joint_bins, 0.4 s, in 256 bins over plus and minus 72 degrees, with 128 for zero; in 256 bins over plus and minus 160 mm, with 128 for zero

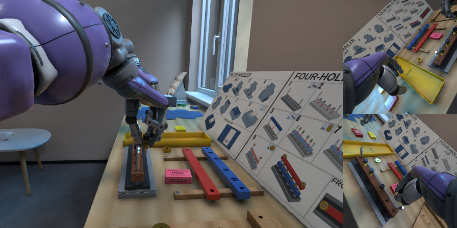R joints 93 47 -62 129 50 -81 47, 475 -82 106, 0 0 -100, 90 44 0, 4, tips 15 37 124, 23 55 125, 6 57 125, -10 42 56. L joints 102 76 -67 122 74 -60 21, 495 247 133, 0 0 -100, -89 45 0, 36, tips 15 -21 124, 24 -72 125, 6 -72 125, -10 -40 66. Torso joints 326. Base. Camera 448 -521 247, 18 97 -19, 98 -18 4

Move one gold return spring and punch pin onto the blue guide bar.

134 119 130 96 128 132 120 0 128 130 128 128 126 127 128 128 128 128 128 128 128 128 128 128 128 128 128 95 128 128 128 128 128 128 128 128 128 128 128 128 128 128 128 128
